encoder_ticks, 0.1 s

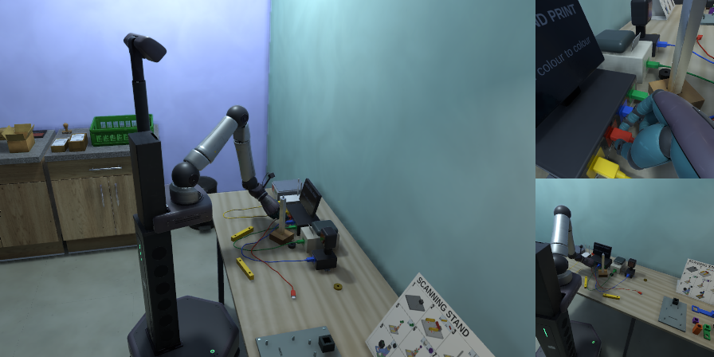R joints -17 56 -2 113 83 -50 41, 531 -46 40, 65 -12 -75, -17 -99 2, 1, tips 14 39 123, 16 65 126, 7 45 63, -10 43 56, -22 42 51. Torso joints 676. Base. Camera -430 -1578 1096, 44 79 -43, 88 -48 2
1857,2682,2026,3336,2993,1479,2517,1,14,39,123,16,65,126,7,45,63,-10,43,56,-22,42,51,676,0,0,2048

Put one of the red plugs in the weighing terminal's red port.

1855,2673,2026,3349,2985,1479,2527,4,14,36,123,15,68,126,7,45,63,-11,43,56,-21,41,51,675,0,0,2048
